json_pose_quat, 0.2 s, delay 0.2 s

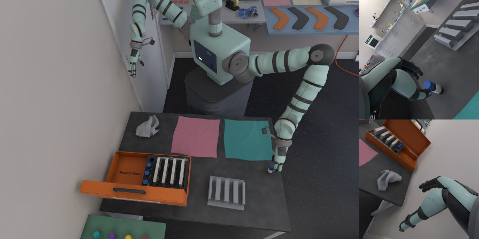R 430 -176 274, 0 0 -100, 86 50 0, 81, tips 13 -10 103, 18 89 104, 3 90 105. L 186 607 87, 3 3 -100, -69 -72 -4, 36, tips 12 -15 104, 18 -63 106, 3 -64 105. Base. Camera 709 719 1010, -29 -52 -80, -82 57 -8
{"right": {"position": [0.430, -0.176, 0.274], "rotation": [0.000, 0.499, 0.867, 0.000], "gripper": 0.081, "thumb": [0.013, -0.010, 0.103], "index": [0.018, 0.089, 0.104], "middle": [0.003, 0.090, 0.105]}, "left": {"position": [0.186, 0.607, 0.087], "rotation": [0.018, -0.927, 0.374, -0.008], "gripper": 0.036, "thumb": [0.012, -0.015, 0.104], "index": [0.018, -0.063, 0.106], "middle": [0.003, -0.064, 0.105]}, "base": [0.000, 0.000, 0.000]}

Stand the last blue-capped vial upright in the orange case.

{"right": {"rotation": [0.001, 0.499, 0.867, 0.000]}, "left": {"position": [0.185, 0.607, 0.082]}}
